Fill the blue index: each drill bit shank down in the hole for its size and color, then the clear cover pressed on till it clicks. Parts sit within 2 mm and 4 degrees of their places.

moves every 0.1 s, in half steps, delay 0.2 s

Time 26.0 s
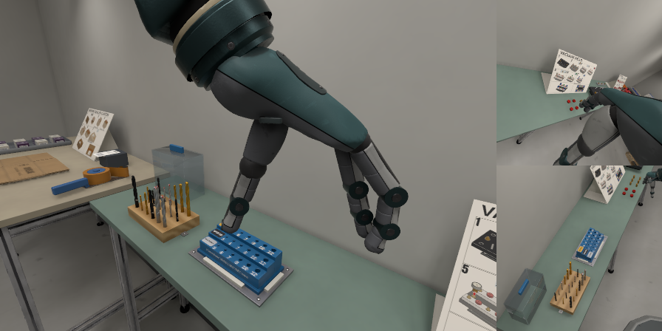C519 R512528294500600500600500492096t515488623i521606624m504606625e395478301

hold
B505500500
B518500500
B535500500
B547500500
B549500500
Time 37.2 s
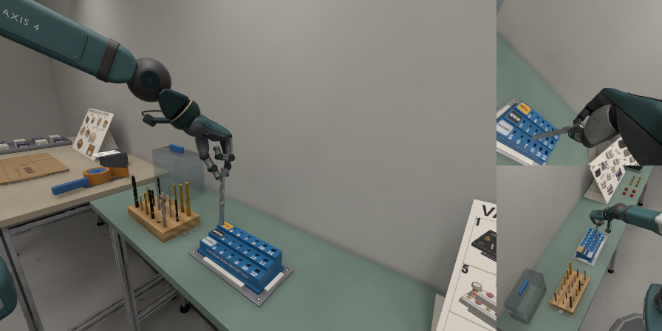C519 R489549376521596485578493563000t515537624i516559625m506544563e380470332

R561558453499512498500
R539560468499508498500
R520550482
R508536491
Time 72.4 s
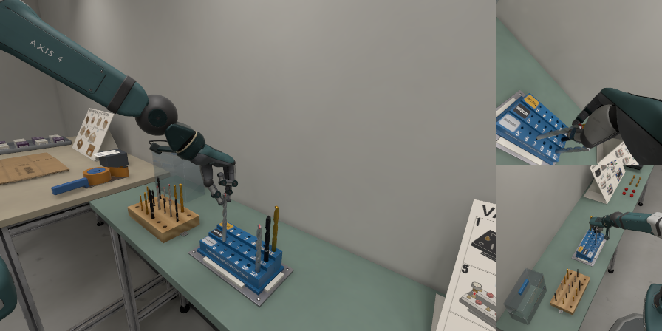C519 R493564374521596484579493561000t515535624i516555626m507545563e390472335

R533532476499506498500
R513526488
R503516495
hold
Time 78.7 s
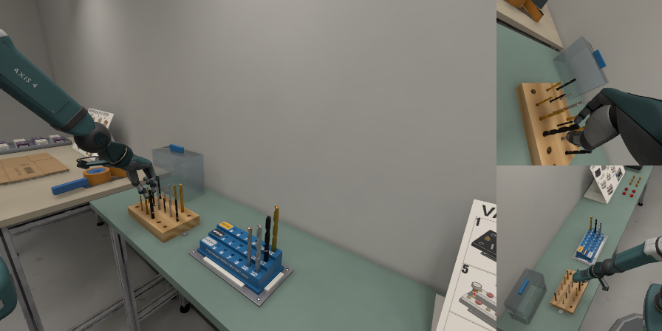C519 R425582420527596500525493596008t515531624i515563625m506544574e375470338

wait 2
Rt500505500i500496500
hold
Rt500505500i501495500
Rt500505500i501495500
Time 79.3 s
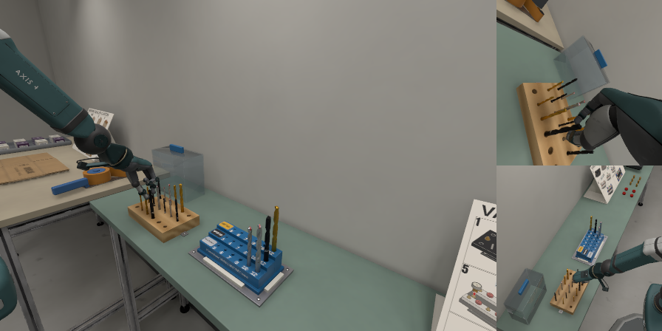C519 R425582420527596500525493596006t515531624i515562625m506544574e375470338

Ri501495500
Rt500502499i500498499
Rt501505498i501494498m500500498
Rt501508497i501493497m500500497
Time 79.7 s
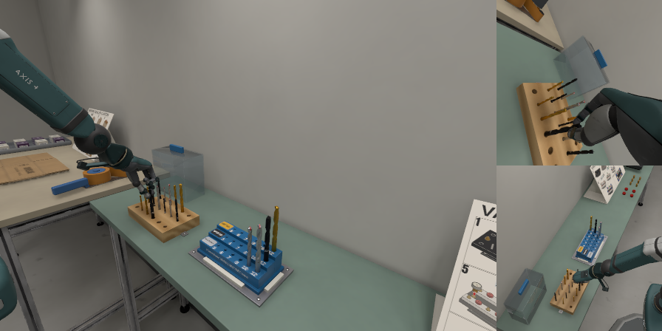C519 R425582420527596500525493596000t515536625i516558626m506544574e375470338

hold
Rt501508498i501493498m500500497
R500498500m500500497
R500494500m500500497
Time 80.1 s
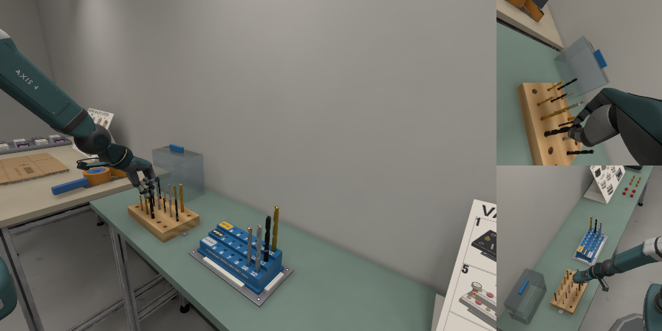C519 R425582420527596500525493596000t515537624i516557625m506544572e375470339

R500488500
R500484500m500500497
R500472500
R500458500
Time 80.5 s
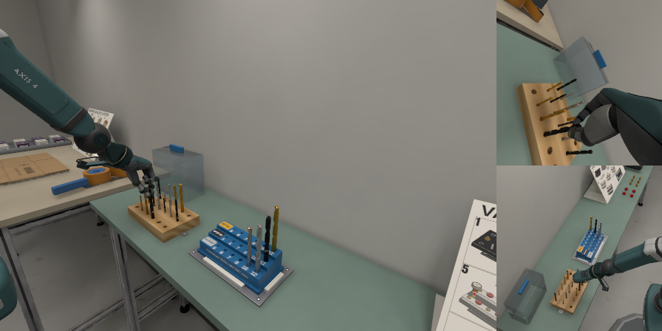C519 R425581420527596500525493596000t515537624i516557626m506544569e374470338

R503448497m500500497
R512446492500502500500
R534452482500510500500
R563460467500518500500m500501498
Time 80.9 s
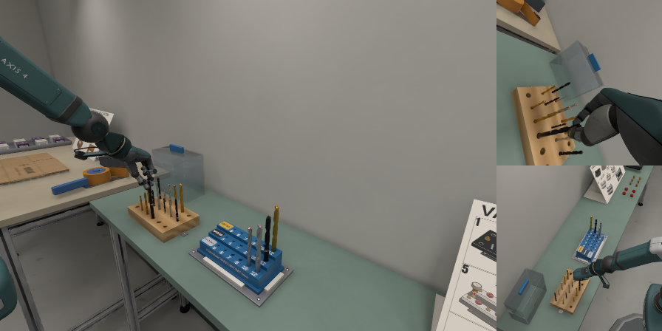C519 R425573420527596500525493596000t515537624i516557626m506544566e371469332

R583470455500524500500
R595478447500526500500
R600484442500528500500
R602488441499528498500
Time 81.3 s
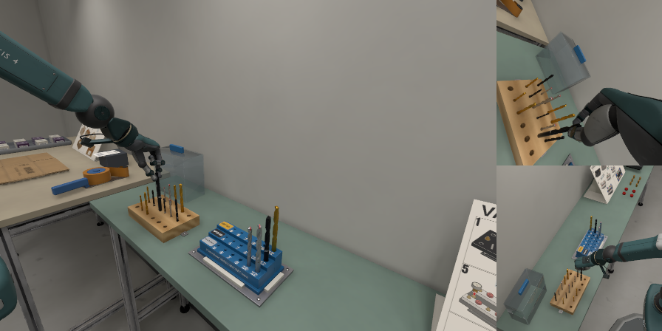C519 R438564413526596497538493592000t515537624i516557626m506545563e369469329

R604492441499526498500
R603492439498526499500
R603494439498524499500
R603492439499524498500
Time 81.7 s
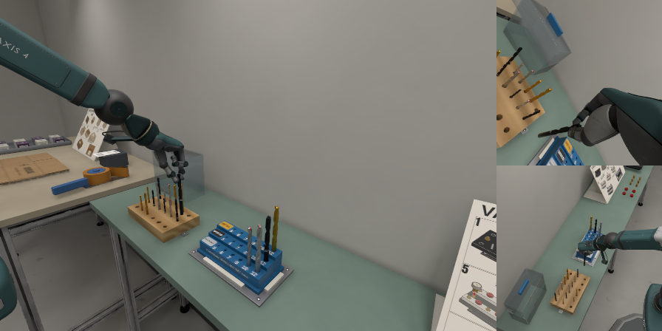C519 R456562403525596492553493584000t515537624i516557626m506545563e372469331

R603492439499524498500
R600494437499522498500
R600496437499520498500
R601498439499520498500
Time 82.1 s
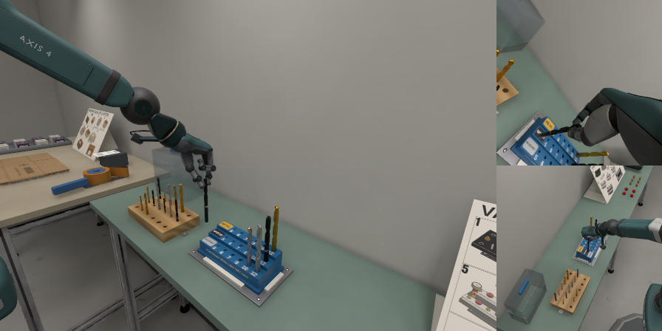C519 R476560392523597488567493574000t515537624i516557626m506545563e380470334

R599504440499518498500
R590510445499516498500
R574518453499512498500
R553528466500510500500
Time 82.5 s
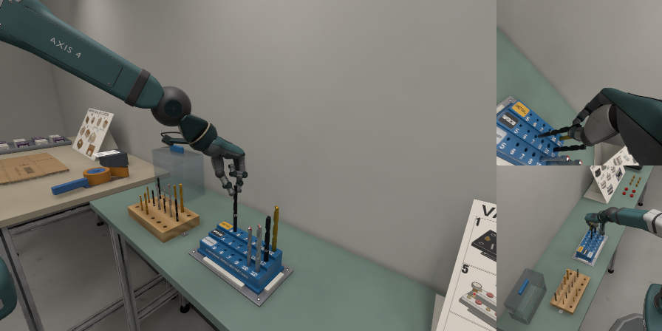C519 R496560380521596484577493564000t515537624i516557626m506545563e391473337

R531532478
R514526492499502498500
R503516497
hold
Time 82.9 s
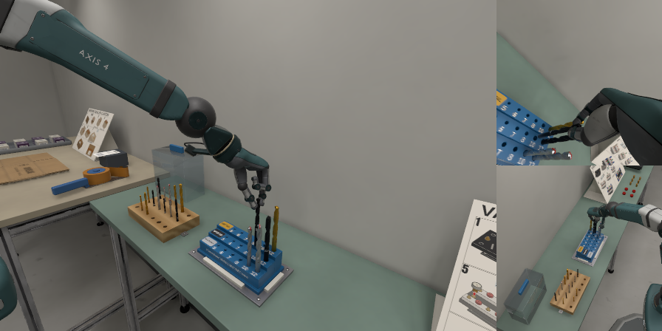C519 R508565373520597483581494558000t515537624i516557626m506545563e401476338

hold
hold
R496506499
R491514498
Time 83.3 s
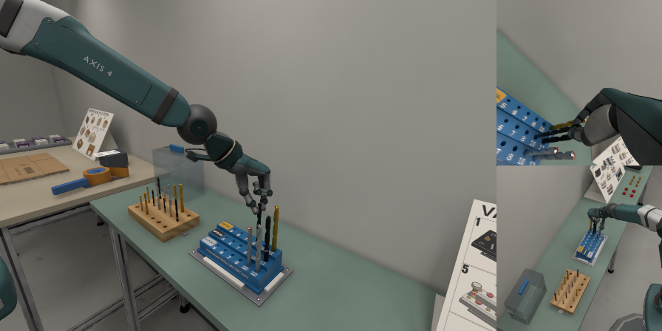C519 R508567373521596483581493558000t515537624i516557626m506545563e402477338

R496516499
R504514499
R506514498
R506512498
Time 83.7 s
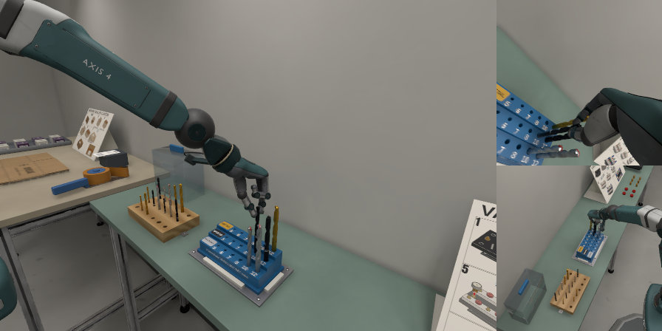C519 R507569373521596483581493558000t515537624i516557626m506545563e402477338

R502506499
hold
hold
R500506500
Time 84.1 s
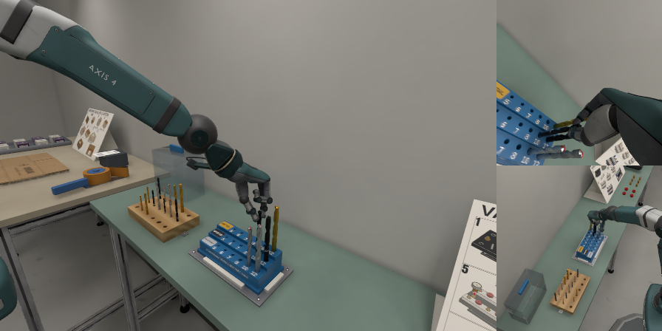C519 R508572373521596483581493558000t515537624i516557626m506545563e404478339

R500514500
R500520500
R500522500
R498520501
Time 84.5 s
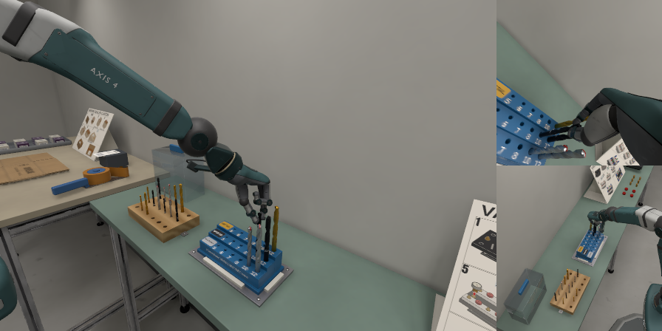C519 R508574373521596483581493558000t515537624i516557626m506545563e404478339

R500514500
R500508500
hold
hold
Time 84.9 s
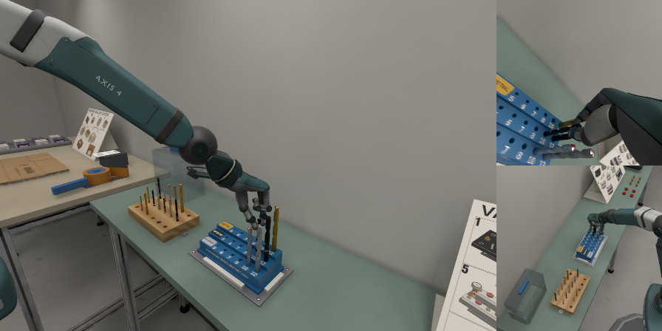C519 R508577373521596483581493558000t515537624i516557626m506545563e406479339

Rt501504499i500496499
Rt501500500i500499500
Rt500498500i500502500
Rt500496500i500504500
Rt500495500i500505500
Rm500500501
Ri499502500m500501503
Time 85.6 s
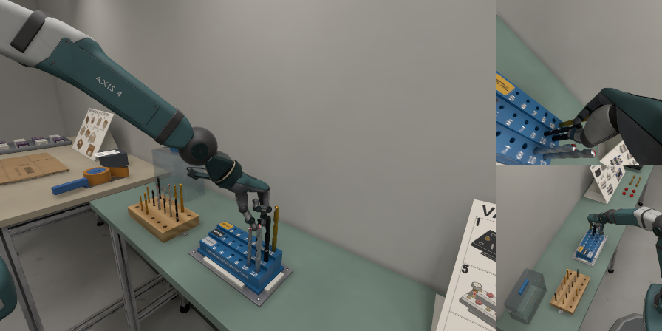C519 R508578373521596483581493558004t515534624i516560626m506545563e406479340

Rm500499506
R500492500m500497506
R500480500m500498506
R498464501m500501504
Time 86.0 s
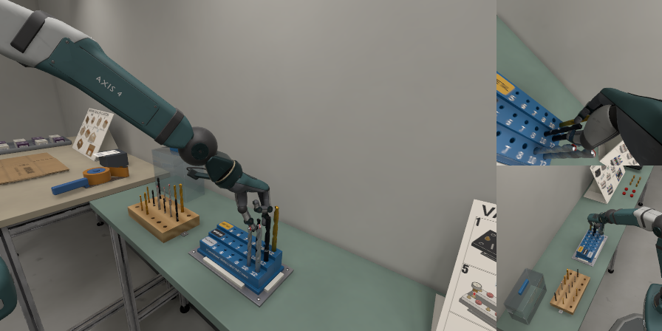C519 R508577373521596483581493558008t515531625i515563626m506544568e406479339

R497452503m500501503
R482450516500496500500m500500502
R461458536500490500500m500500502
R440472557500486500500m500500502
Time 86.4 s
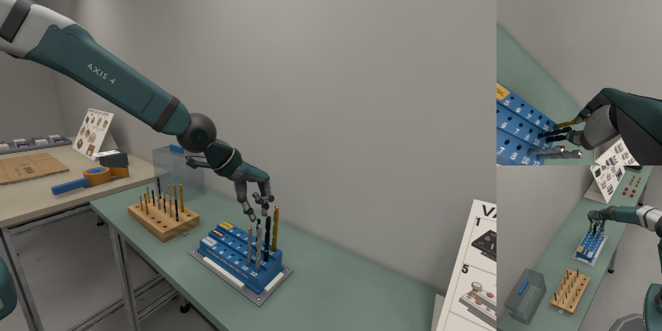C519 R508570373521596483581493558008t515531625i515563626m506544572e403477339

R425486572500482500500
R417496578500478500500
R413500582501478502500
R414504583501478502500
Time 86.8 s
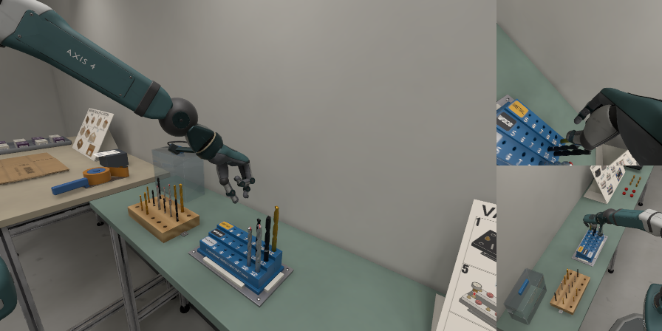C519 R495565385523596485574493567008t515531625i515563626m506544574e394474339

R414506583501476502500
R414506583500476500500
R412506584500474500500
R413508586501474502500
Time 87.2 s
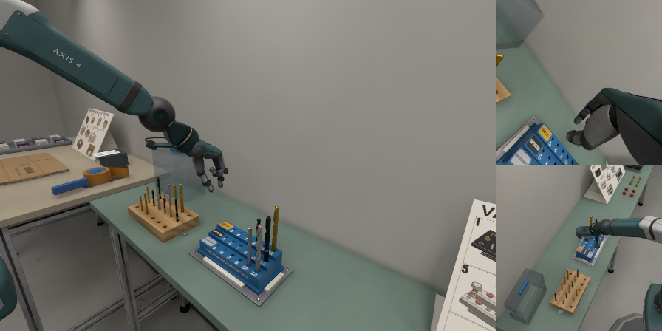C519 R476565403525596490560493579008t515531625i515563626m506544574e385471340

R413512586501474502500
R414516583501476502500
R415520579501476502500
R426530569501480502500
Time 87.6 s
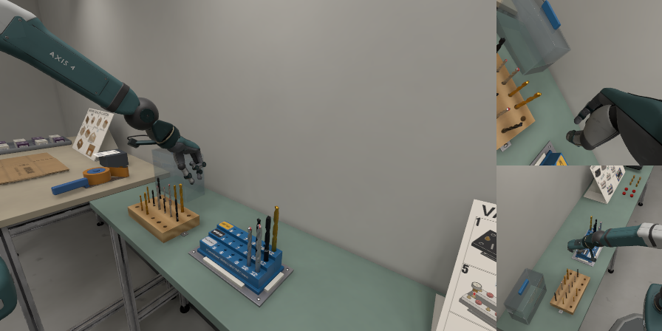C519 R458567419527596494545493589008t515531625i515563626m506544574e382471342

R445540554502484499500
R464546533502490499500
R482548516
R493542506
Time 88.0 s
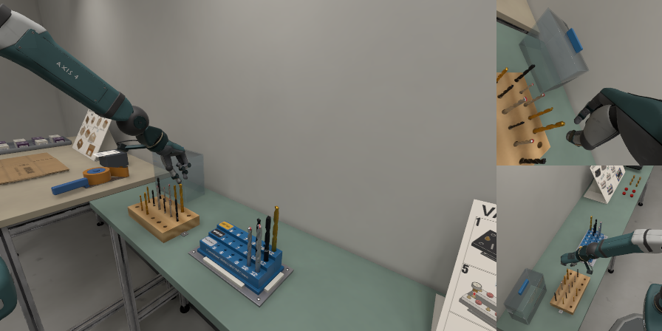C519 R448574429527596497535493593008t515531625i515563626m506544574e382472346

R497534503
R498520501
R498508501
hold
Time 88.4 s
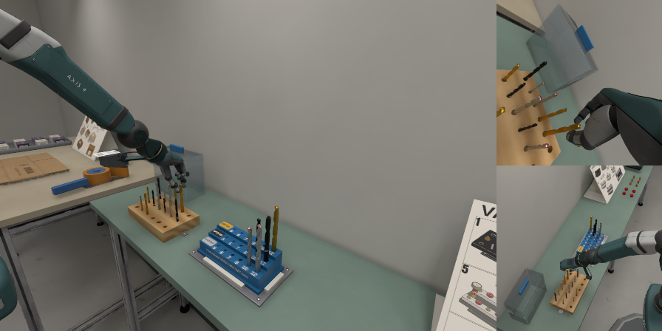C519 R446582430527596498534493594008t515531625i515563626m506544574e385474350

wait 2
Rt500506500i501493500
hold
Ri501493500
Rt500505500i501493500
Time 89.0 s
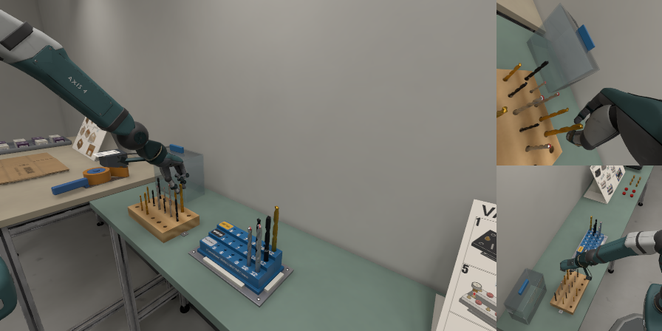C519 R446582430527596498534493594004t515533625i516560626m506544574e386474351

Rt500503499i500495498m500500499
Rt500507497i501492496m500500497
Rt501509496i501492496
Rt501510497i501491497m500500497
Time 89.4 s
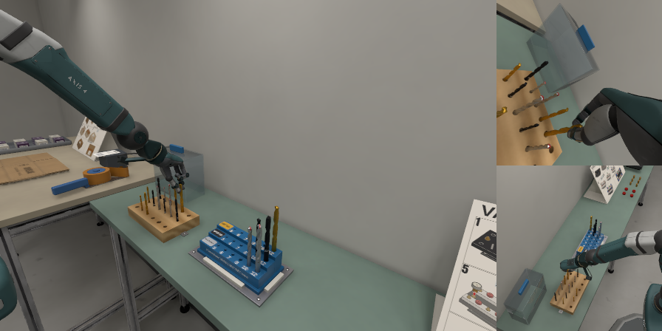C519 R446582430527596498534493594000t515535625i516556627m506544574e386474351

R500498500m500500497
R500494500m500500497
R500488500
R500482500m500500497
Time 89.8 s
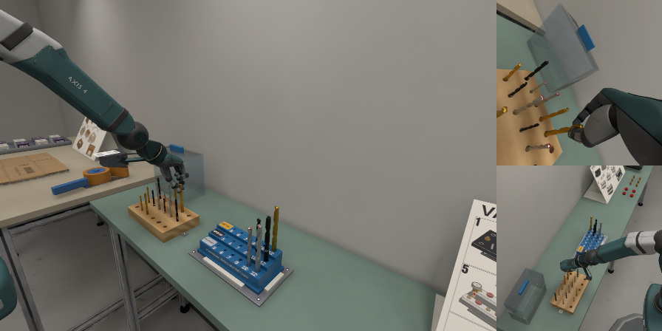C519 R446582430527596498534493594000t515536624i516556626m506544571e386474351

R500472500
R500460500
R505448496m500500497
R514446490498504501500
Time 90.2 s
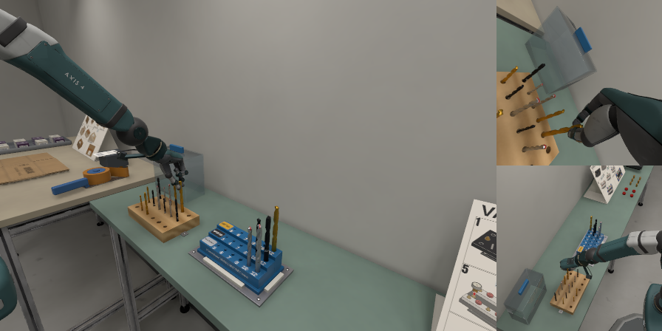C519 R446578431527596498534493594000t515536624i516556626m506544567e384473349

R533450476500510500500
R556460457500516500500m500501498
R575468443500520500500
R585476434498522501500
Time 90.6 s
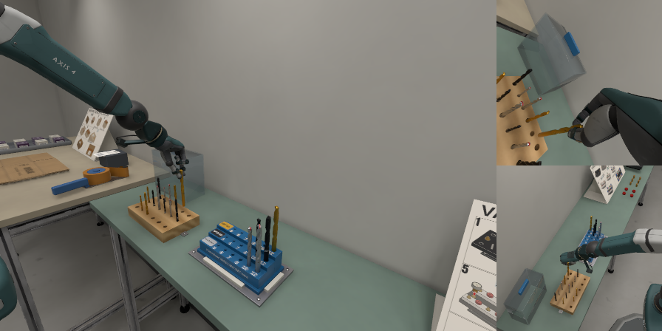C519 R451567427527596497538493592000t515536624i516556626m506544564e381471343

R590482430500524500500
R594486429500524500500
R593490427500524500500
R593490427499522498500
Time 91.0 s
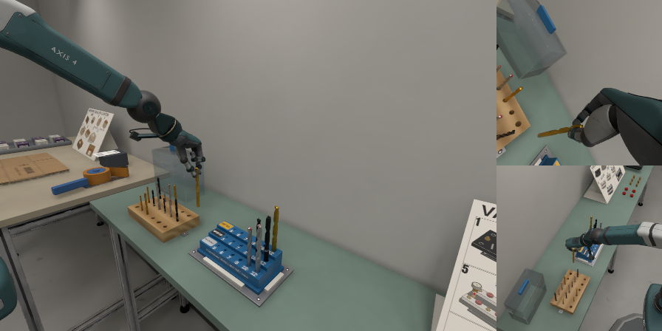C519 R465562416525596493551493586000t515536624i516556626m506545563e383471341

R593490425499522498500
R593492425499522498500
R593494425500522500500
R593496425498520501500
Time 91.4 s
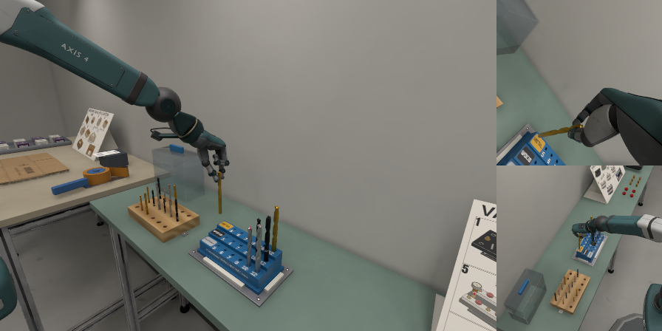C519 R484560402524596489564493576000t515536624i516556626m506545563e389472341

R589500428498518499500
R583506434499516498500
R569516444499514498500
R548526459499510498500
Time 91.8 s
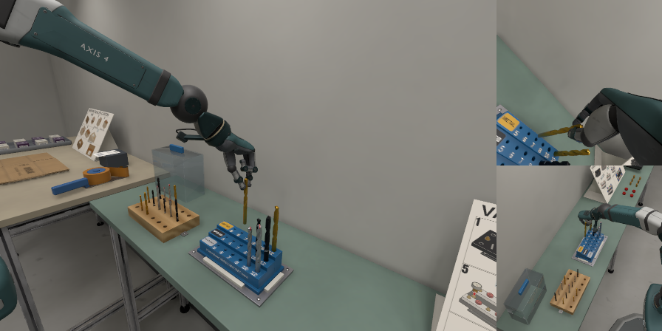C519 R505560386521596485576494565000t515536624i516556626m506545563e400476341

R528530475499506498500
R511526488
R505516494
Rt502509497i501492497
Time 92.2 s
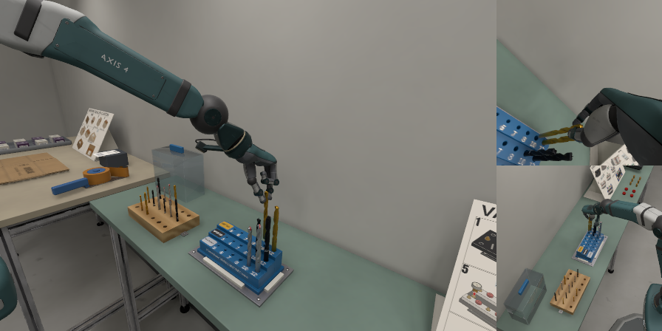C519 R513564379521596483579493560000t515536624i516556626m506545563e405479341

hold
hold
hold
R496504501
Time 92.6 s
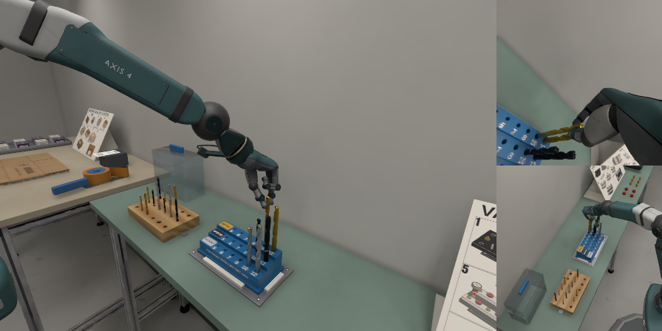C519 R514566379521596483580493560000t515536624i516556626m506545563e406479341

R492506500
R494508500
R500506500
R504508501
